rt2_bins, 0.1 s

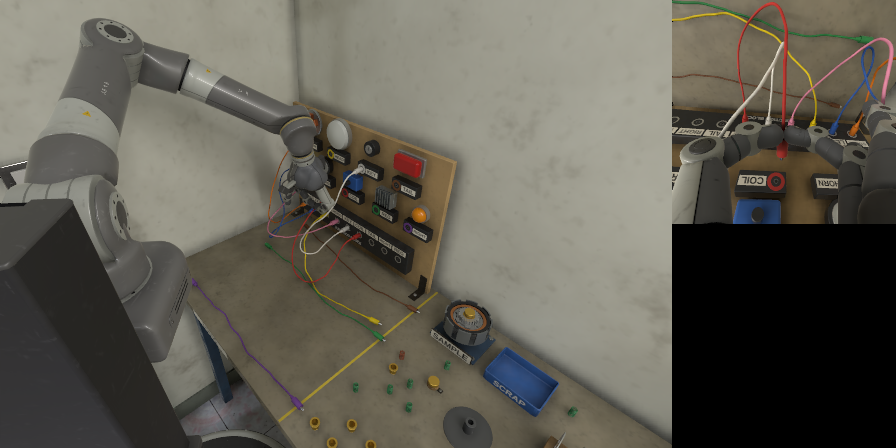R 558 -335 209, 18 -16 -97, 74 67 3, 0, tips 0 -13 158, 30 99 175, 0 10 160, -30 96 176. Base. Camera -367 -329 798, 82 -6 -58, -7 -100 0

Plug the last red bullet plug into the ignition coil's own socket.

0 135 118 128 128 128 128 254 128 128 128 128 126 129 128 127 127 128 128 128 128 128 128
